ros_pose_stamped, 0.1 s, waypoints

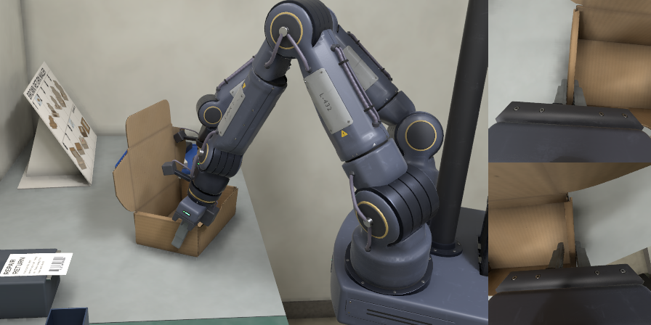R 526 -88 41, 0 0 -100, 1 -100 0, 22. L 500 132 34, 41 0 -91, 0 -100 0, 10. Base. Camera 19 1105 632, 31 -88 -36, -94 -34 4
right_pose: {position: {x: 0.5258, y: -0.0876, z: 0.0414}, orientation: {x: 1.000, y: 0.005, z: 0.001, w: 0.000}}
right_gripper: {position: 0.0218}
left_pose: {position: {x: 0.5004, y: 0.1322, z: 0.0337}, orientation: {x: -0.978, y: -0.002, z: -0.207, w: 0.001}}
left_gripper: {position: 0.0095}
base: {forward: 0.0000, left: 0.0000, turn_left: 0.000}

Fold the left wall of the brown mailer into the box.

right_pose: {position: {x: 0.5257, y: -0.0884, z: 0.0496}, orientation: {x: 1.000, y: 0.003, z: 0.002, w: -0.002}}
left_pose: {position: {x: 0.5008, y: 0.1321, z: 0.0340}, orientation: {x: -0.978, y: -0.001, z: -0.209, w: -0.002}}
left_gripper: {position: 0.0088}
base: {forward: 0.0000, left: 0.0001, turn_left: 0.001}
